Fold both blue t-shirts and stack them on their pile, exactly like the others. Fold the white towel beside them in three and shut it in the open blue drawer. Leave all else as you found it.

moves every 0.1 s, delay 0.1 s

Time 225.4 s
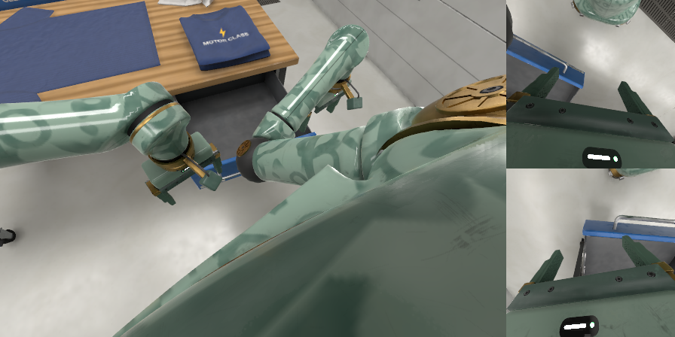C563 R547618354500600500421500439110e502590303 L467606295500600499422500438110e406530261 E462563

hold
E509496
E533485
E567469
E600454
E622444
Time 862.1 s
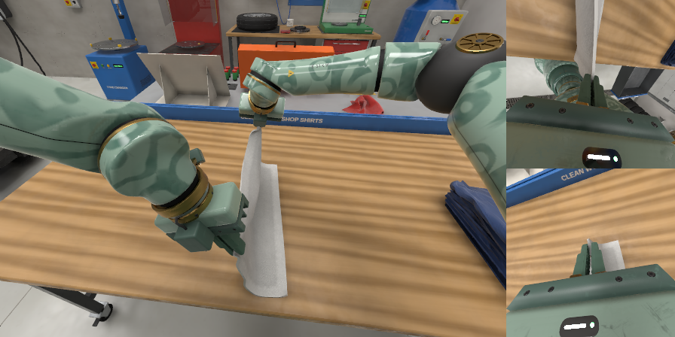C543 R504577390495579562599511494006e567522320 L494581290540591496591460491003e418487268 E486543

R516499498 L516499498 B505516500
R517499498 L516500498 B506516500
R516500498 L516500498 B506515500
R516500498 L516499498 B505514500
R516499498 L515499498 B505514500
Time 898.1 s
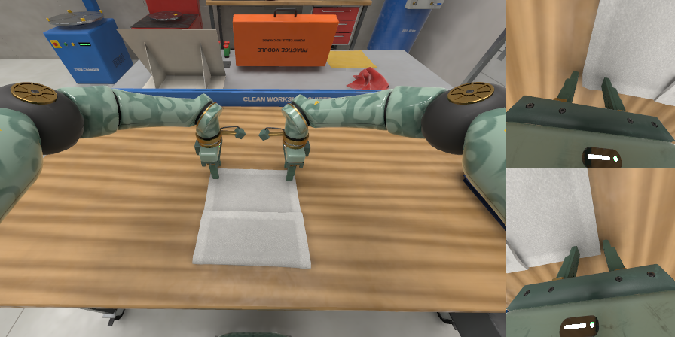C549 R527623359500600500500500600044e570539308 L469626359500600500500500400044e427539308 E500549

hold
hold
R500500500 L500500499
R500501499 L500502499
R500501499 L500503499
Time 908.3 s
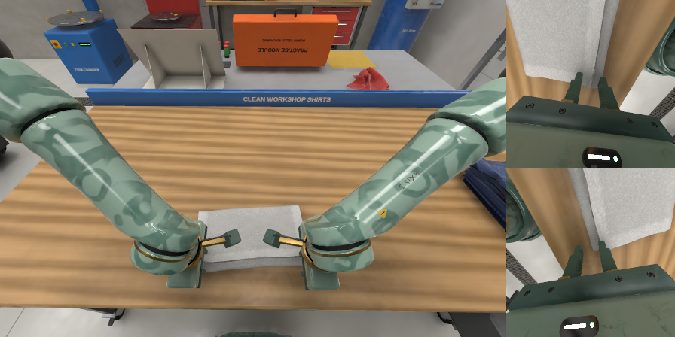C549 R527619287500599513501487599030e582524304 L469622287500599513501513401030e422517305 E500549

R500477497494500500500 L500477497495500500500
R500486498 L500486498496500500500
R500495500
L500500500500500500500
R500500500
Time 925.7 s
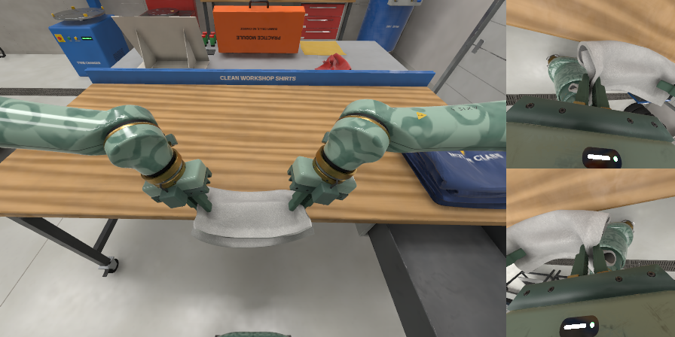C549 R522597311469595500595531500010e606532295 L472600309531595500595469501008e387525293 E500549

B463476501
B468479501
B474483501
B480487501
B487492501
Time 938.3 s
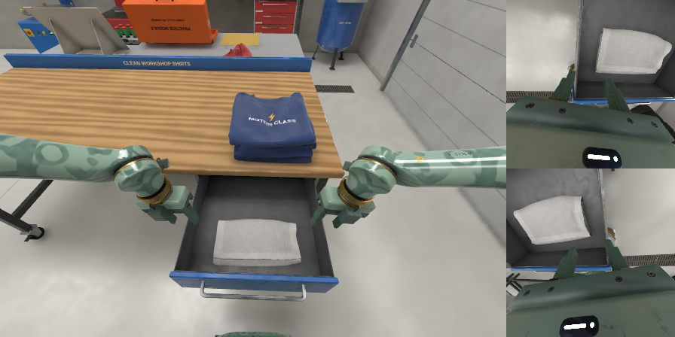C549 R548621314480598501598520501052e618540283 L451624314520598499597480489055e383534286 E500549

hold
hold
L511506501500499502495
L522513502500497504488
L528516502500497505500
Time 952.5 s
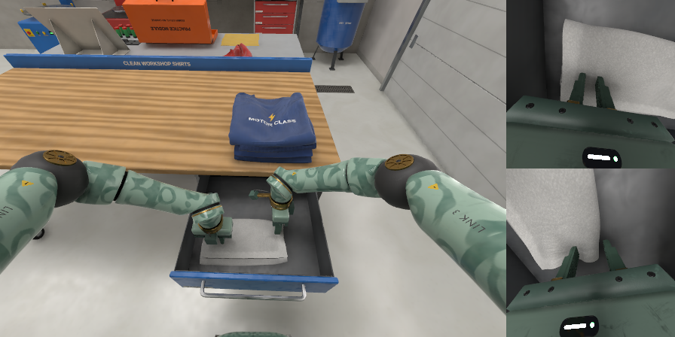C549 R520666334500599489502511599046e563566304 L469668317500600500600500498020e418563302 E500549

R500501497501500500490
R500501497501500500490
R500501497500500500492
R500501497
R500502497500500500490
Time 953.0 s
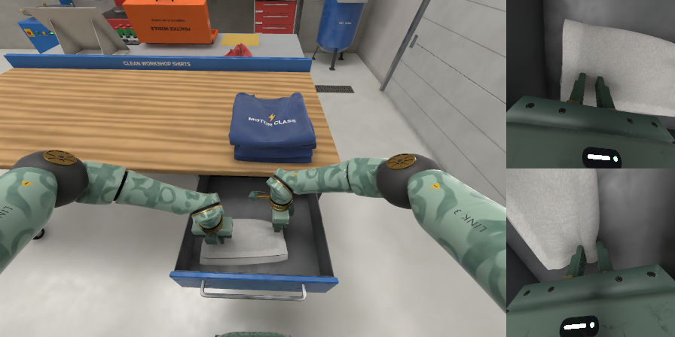C549 R519666332499599489502511599022e564566304 L469668317500600500600500498020e418563302 E500549

R500502496500500500490
R501501496500500500493
R501502496
R501502497500500500494
R500501496500500500494
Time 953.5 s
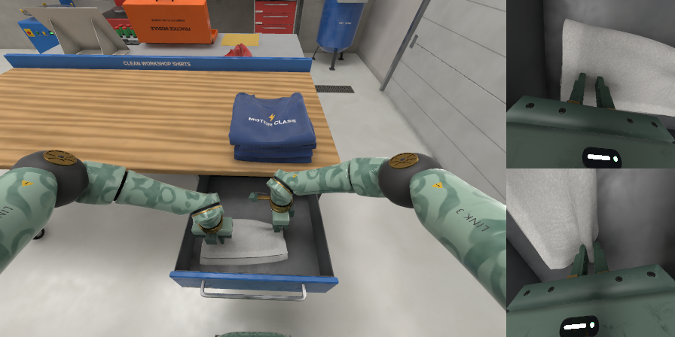C549 R519666331499599489502511599012e565566304 L469668317500600500600500498020e418563302 E500549

R500502497500500499495
R501502498500500499495
R501502498500500500495
hold
hold
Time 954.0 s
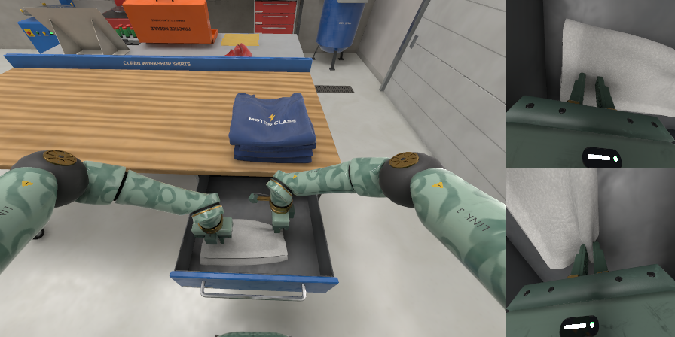C549 R519666330500599489502511599011e565565304 L469668317500600500600500498020e418563302 E500549

R500501499
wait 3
R500495499
R500490499
R500488499
R499487499
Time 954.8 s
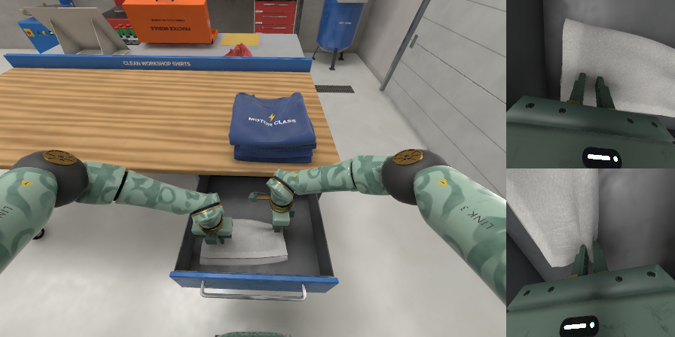C549 R519663330499599489502511599011e566564304 L469668317500600500600500498020e418563302 E500549

R498486500501500499500
R498485500502500499500
R497485499502500500500
R497486499502500500500
R497486499502500500500
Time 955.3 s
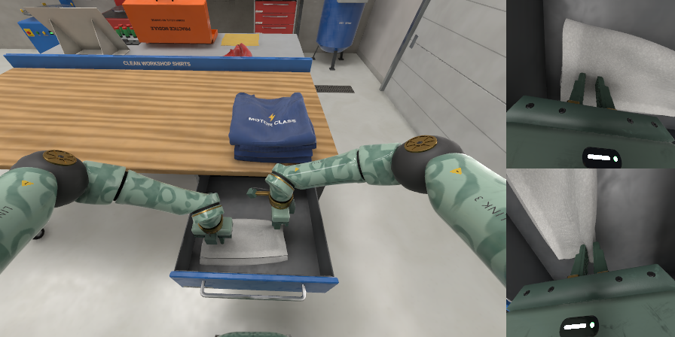C549 R518656330500600492502508600011e568558306 L469668317500600500600500498020e418563302 E500549

R497487499502500500500
R498491500
hold
hold
hold
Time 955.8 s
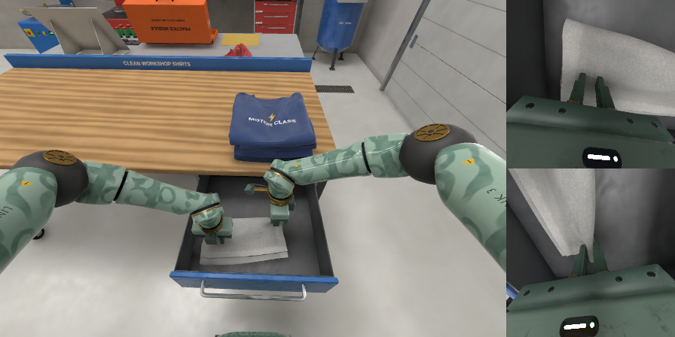C549 R517651330500600494502506600011e569554307 L469668317500600500600500498020e418563302 E500549

hold
hold
R501505500
R503510500
R503511500
R503511500
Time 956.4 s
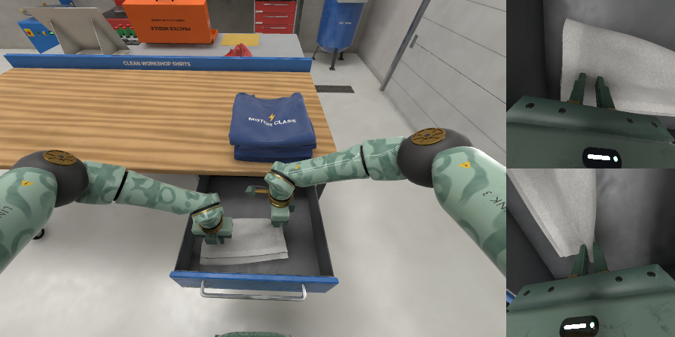C549 R518654330500600494503506600011e569555307 L469668317500600500600500498020e418563302 E500549

R502511500
R502511501499500500500
R502511500
R501511500
R501512499
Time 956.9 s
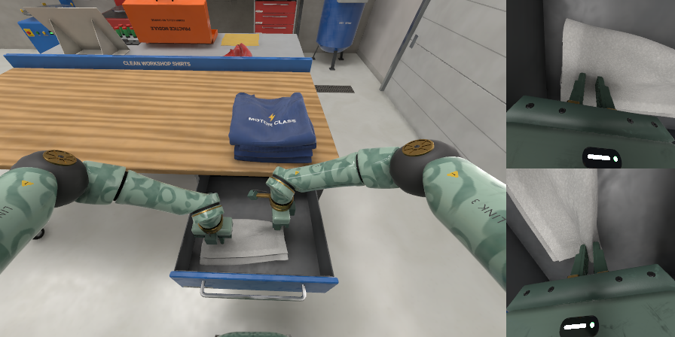C549 R519660330500600493502507600011e568560305 L469668317500600500600500498020e418563302 E500549

R501511500501500500510
R501506502
R500502503502500500503
R500499504503500500500
R500499505503500500512
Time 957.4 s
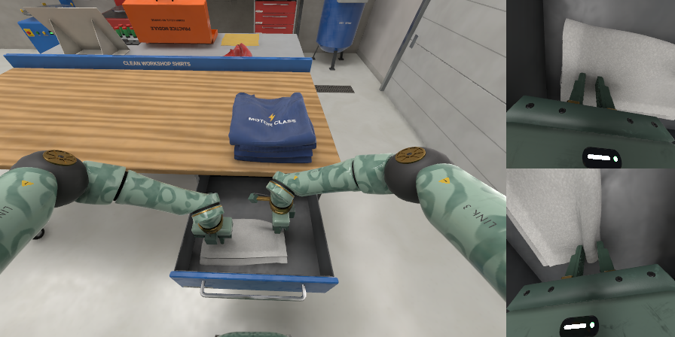C549 R519664331500600495502505600024e566563305 L469668317500600500600500498020e418563302 E500549

R500499505502500500500
R500499504502500500512
R500499504502500500500
R500498504502500500500
R500494502
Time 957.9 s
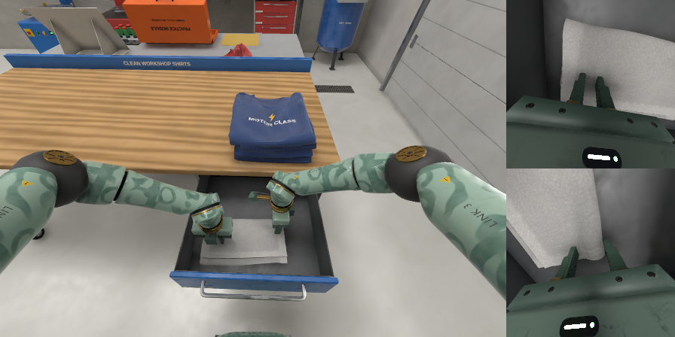C549 R519663334500600499503501600048e566563305 L469668317500600500600500498020e418563302 E500549

R501489500501500500500
R501487500
R501487500
R500487500
R500487500500500500503
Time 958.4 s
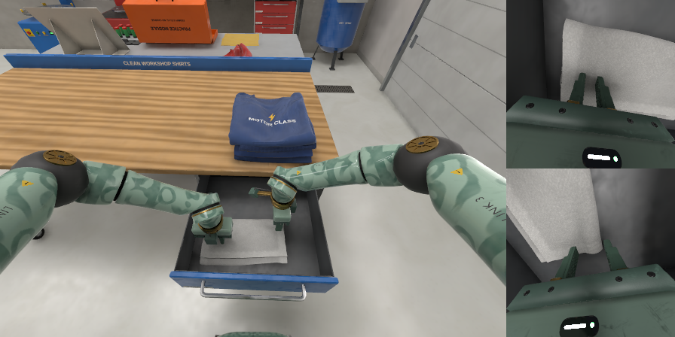C549 R520657334500600501502499600048e569558306 L469668317500600500600500498020e418563302 E500549

R501488500
R501488501
R500492500
hold
hold
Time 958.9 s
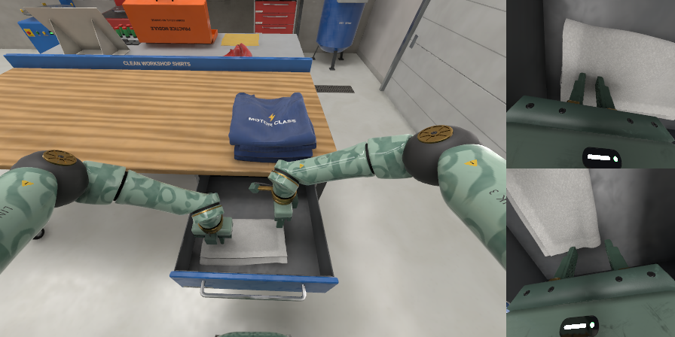C549 R520652334500600501503499600051e571554307 L469668317500600500600500498020e418563302 E500549

hold
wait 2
R505486497500507500500 L499488499
R509473494499515500500 L500475499
R511467493499518500500 L501468500
R512469492499517500500 L501469499500500501503
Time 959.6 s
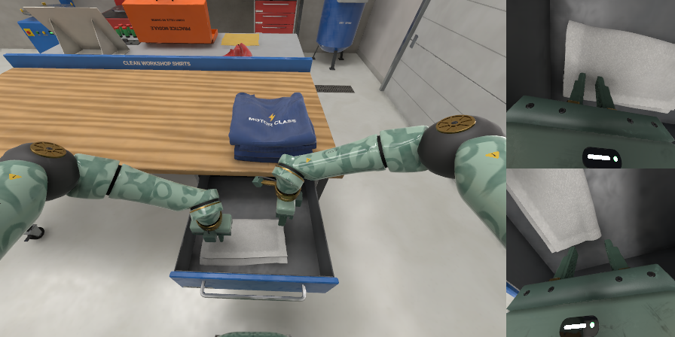C549 R522645332500600500517500599051e574550307 L469661316500600500600500498020e416559303 E500549

R512476492499517501500 L500476499
R511485492499517502500 L499483499500500500504
R511488492499516503500 L499486499
R511489492499516503500 L499486499500500500506
R512489492498516503500 L499486499
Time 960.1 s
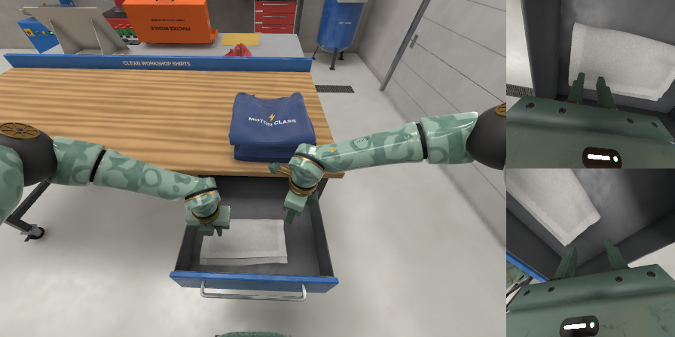C549 R529634328495600499546503589051e586542304 L469650316500600500600500498026e413551304 E500549

R512488493498516503500 L499486499
R511488493499516504500 L498486499
R511488492499516504500 L498486499499500500504
R511488492499516503500 L499486499
R511489492499516503500 L498485499500500500504
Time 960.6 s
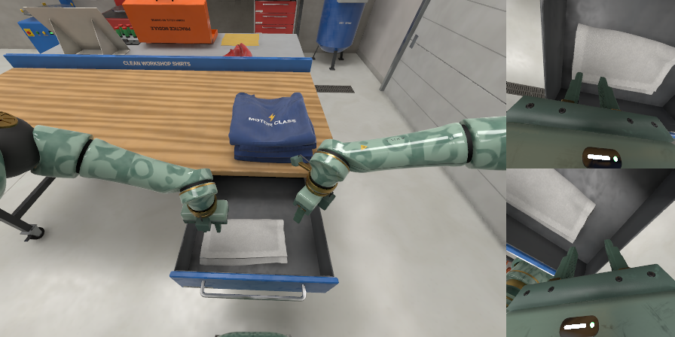C549 R535628325488599500570509571051e598540299 L468642316500600500600500498030e410546304 E500549

R512493492498516503500 L492485498500501498500e487487496
R512496491497517502500 L486484497500502495504e478486491
R512497491496517502500 L482484497500503494500e473487487
R511497491496517502500 L482484497500503495504e472490485
R512498491497517503500 L483484497500502495500e472493483
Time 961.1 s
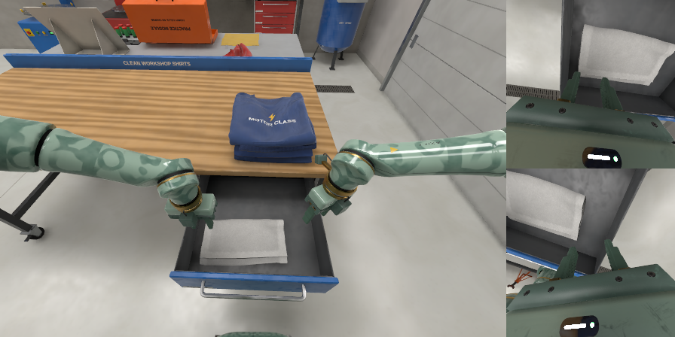C549 R542625320483598500588516545051e608540292 L462634315507600500600493495042e401539300 E500549

R513498491497517503500 L483484496500502495504e473492482
R512497491497517502500 L482484496500502494500e475491481
R512497491497517502500 L482484496500503494504e476491480
R512497492496517502500 L483483497500503495500e475493478
R511498492497516502500 L484485497500502495500e479495479
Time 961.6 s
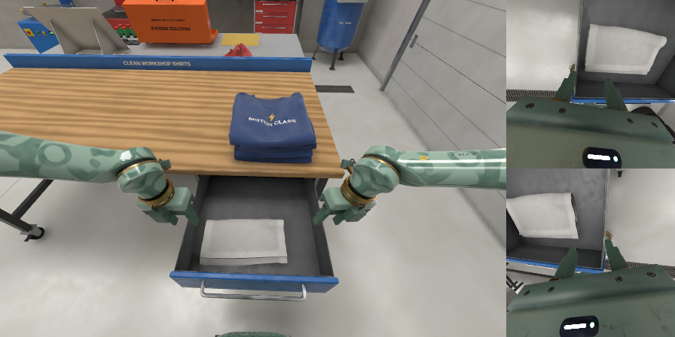C549 R548624316477597500597522513051e617541283 L453625313517599500598483490050e387534290 E500549

R507499495498510502500 L490491498
R503499498
hold
L500500500
B499500500
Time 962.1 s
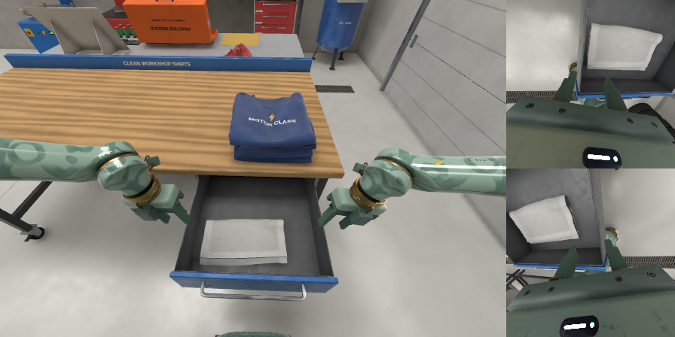C549 R551623314475597501597525501051e621542279 L449622313521598499597479489050e381533284 E500549

L500499499 B490500500
B475501500
B461501500
B455501500
B458501500
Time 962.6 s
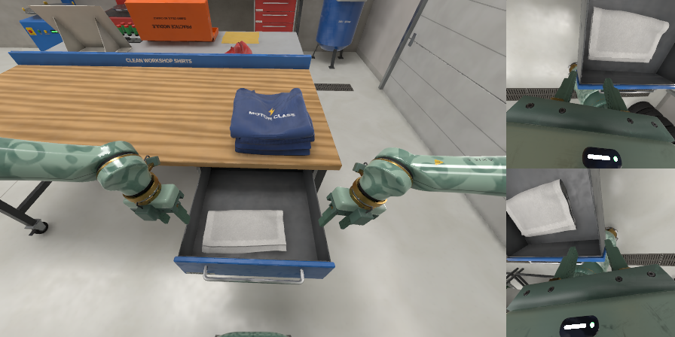C549 R551623314475597500597525501051e621542282 L449622313521598499597479489050e381533287 E500549

R500501501 B469500500
B485500500
hold
hold
hold
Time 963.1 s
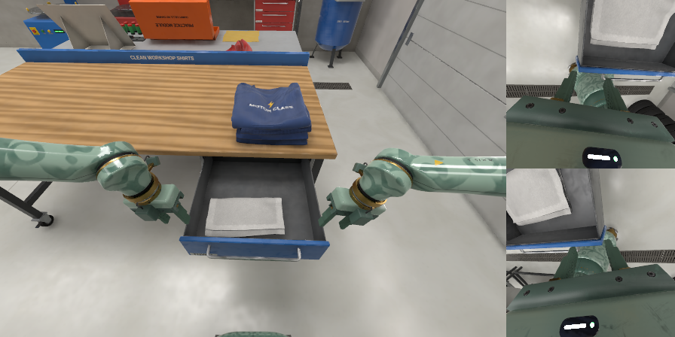C549 R551624314475597501597525501051e621542279 L449622313521598500597480489050e381533284 E500549

hold
hold
hold
R489503493502501498497
R479506485505501495500
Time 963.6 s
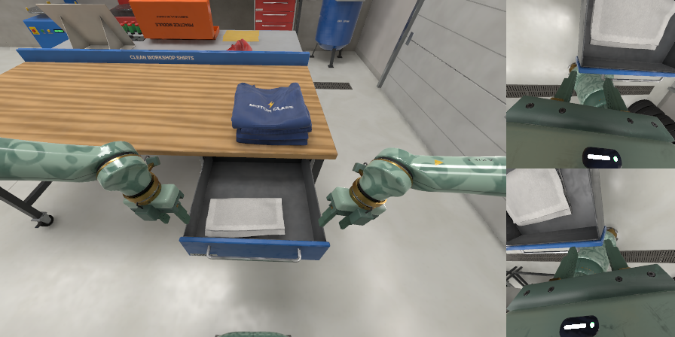C549 R550624314476597501597524501050e621542279 L449622313521598499597480489050e381533284 E500549

R474508481506501494500
R474508482506501494497
R475507482506501494500
R475507482506501495500
R475507482505501495500
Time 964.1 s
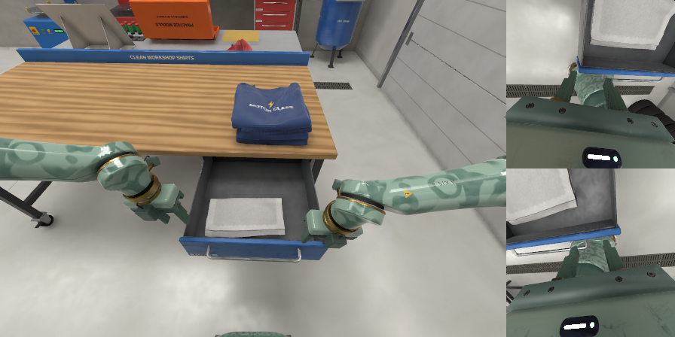C549 R536628304486598512599514501045e611546289 L449622313520598499597480489050e381533284 E500549

R475507482505502494497
R475507482506502494500
R475507482506501495500
R475507482506501495500e452510519
R476509483505501494500
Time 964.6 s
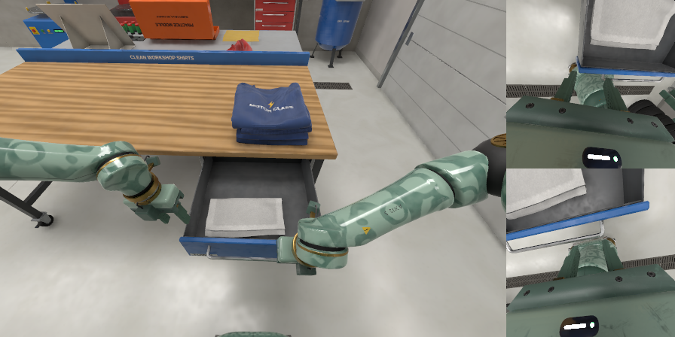C549 R523632295496597522600504498042e592553300 L449622313520598500597480489050e381533284 E500549

R477515490503500496500
R479522497501500499497
R480525500500500500497e476517500
R482525500e477514499
R488526500e483511499
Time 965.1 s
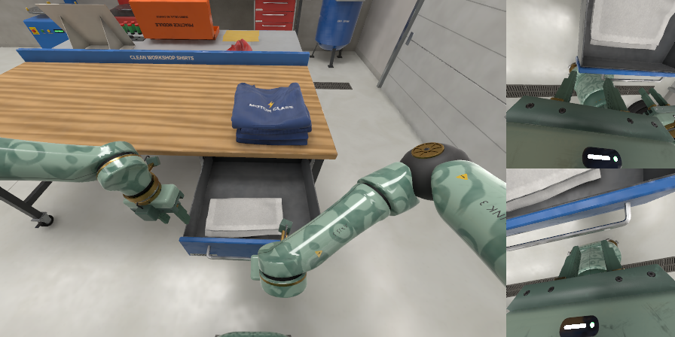C549 R510643292501597526600499497039e571561305 L449622313520598500597480489050e381533284 E500549

R496525501e490509498
R500515501e496505499
R501505500e500501499
hold
hold
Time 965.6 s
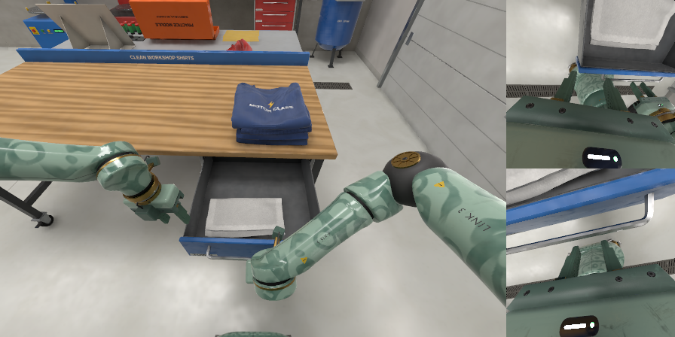C549 R509652292501597525600499498039e566565304 L449622313521598500597480489050e381533284 E500549

R500500502501500501500
R500500505
R500500506
R500500507
R501500507
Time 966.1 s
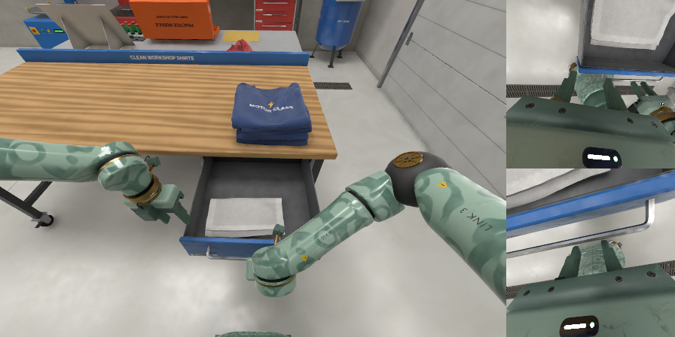C549 R509652294500596526600500498039e567565304 L449622313521598500597480489050e381533284 E500549

R501500507501500500500
R500500509
R500500512502500500500
R500500517503500500500
R500500520504499500500
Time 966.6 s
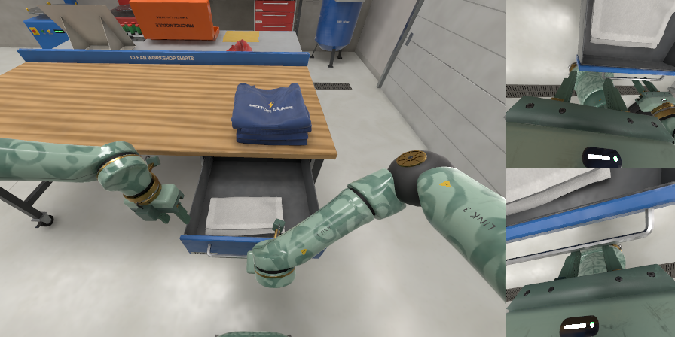C549 R509652299501596528600500497039e568565304 L449622313521598500597480489050e381533285 E500549

R500500523504499500500
R500501526504499500500
R500501528505500500500
R500500528505500501500
R500500529505499501500e500496502
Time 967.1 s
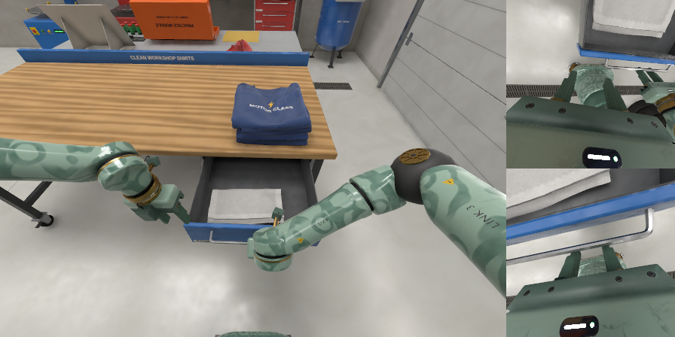C549 R509652310501594534600500497039e568564305 L449622313521598500597480489050e381533285 E500549

R500500529505499500500
R500500529505499500500
R500500528505499500500
R500500528505499500500
R500500528505499500500
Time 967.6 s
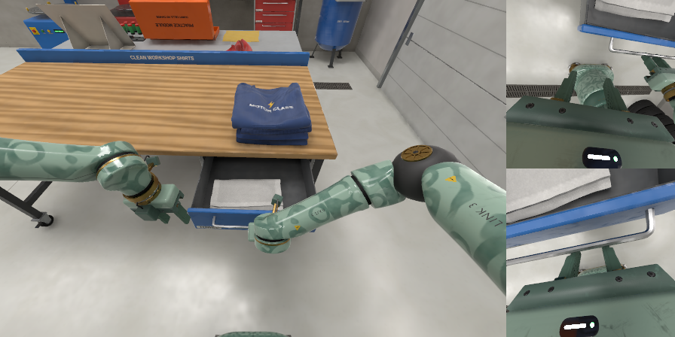C549 R510652323501591541600500497039e568562305 L449622313521598500597480489050e381533285 E500549

R500500528505499500500
R500500528505499500500
R500499528505499500500
R500499528505500500500
R500499528505500501500e496499501
